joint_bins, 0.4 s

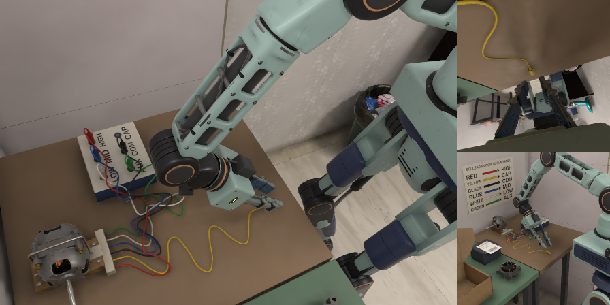R joints -3 65 3 80 -2 79 2, 401 31 53, -70 -5 -71, 7 -100 0, 30. Torso joints 407. Base. Camera 641 377 705, -22 -57 -79, -96 25 10

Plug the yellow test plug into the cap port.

127 138 128 123 126 123 126 56 128 128 128 128
